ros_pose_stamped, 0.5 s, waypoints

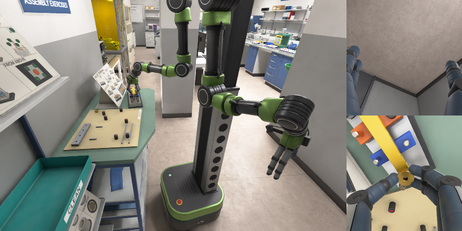R 375 -442 100, 0 0 -100, -89 45 0, 14, tips 0 -16 145, 12 15 146, -12 15 146. L -59 576 210, -4 6 -100, -95 -33 2, 126, tips 0 75 145, 12 -74 147, -12 -74 147. Base. Camera 447 871 649, -26 -82 -51, -96 29 2
right_pose: {position: {x: 0.3746, y: -0.4416, z: 0.0999}, orientation: {x: -0.525, y: 0.851, z: 0.000, w: 0.002}}
right_gripper: {position: 0.0140}
right_thumb: {thumb_x: 0.0000, thumb_y: -0.0161, thumb_z: 0.1449}
right_index: {index_x: 0.0115, index_y: 0.0150, index_z: 0.1463}
right_middle: {middle_x: -0.0115, middle_y: 0.0151, middle_z: 0.1460}
left_pose: {position: {x: -0.0593, y: 0.5758, z: 0.2097}, orientation: {x: -0.813, y: 0.581, z: 0.035, w: 0.011}}
left_gripper: {position: 0.1261}
left_thumb: {thumb_x: 0.0000, thumb_y: 0.0752, thumb_z: 0.1454}
left_index: {index_x: 0.0115, index_y: -0.0741, index_z: 0.1465}
left_middle: {middle_x: -0.0115, middle_y: -0.0741, middle_z: 0.1465}
base: {forward: 0.0000, left: 0.0000, turn_left: 0.000}

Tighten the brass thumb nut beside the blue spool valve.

right_pose: {position: {x: 0.3734, y: -0.4404, z: 0.1011}, orientation: {x: -0.743, y: 0.669, z: 0.001, w: 0.000}}
right_gripper: {position: 0.0213}
right_thumb: {thumb_x: 0.0000, thumb_y: -0.0207, thumb_z: 0.1454}
right_index: {index_x: 0.0115, index_y: 0.0194, index_z: 0.1466}
right_middle: {middle_x: -0.0115, middle_y: 0.0191, middle_z: 0.1462}
left_pose: {position: {x: -0.0595, y: 0.5760, z: 0.2095}, orientation: {x: -0.813, y: 0.581, z: 0.035, w: 0.012}}
base: {forward: 0.0001, left: -0.0001, turn_left: 0.000}
